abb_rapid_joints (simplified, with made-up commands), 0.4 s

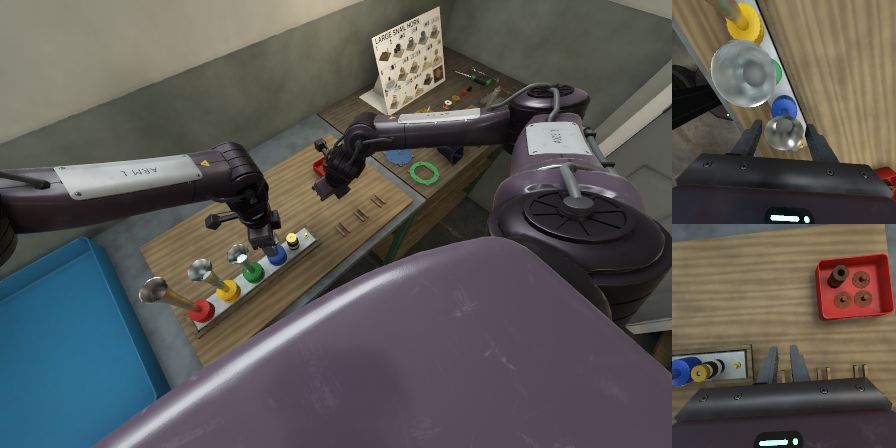R joints 64 63 -87 105 -51 -27 -67, 509 -268 141, 38 6 -92, 14 -99 0, 16. L joints 97 -5 -124 81 -57 12 -113, 451 -55 153, 0 0 -100, 94 -35 0, 62. Torso joints 908. Camera 113 -40 752, 41 -27 -87, -55 -83 0
T_ROB_R: MoveAbsJ [63.7,63.3,-87.4,104.8,-50.5,-26.6,-67.5], v10, fine, tool0;
T_ROB_R: g_MoveTo 16.4;
T_ROB_L: MoveAbsJ [97.4,-5.1,-124.0,80.8,-56.7,12.4,-113.4], v10, fine, tool0;
T_ROB_L: g_MoveTo 61.7;
Set_torso [908.5];

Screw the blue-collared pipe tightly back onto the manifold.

T_ROB_L: MoveAbsJ [90.3,-1.7,-114.4,78.0,-66.4,5.4,-69.6], v100, fine, tool0;
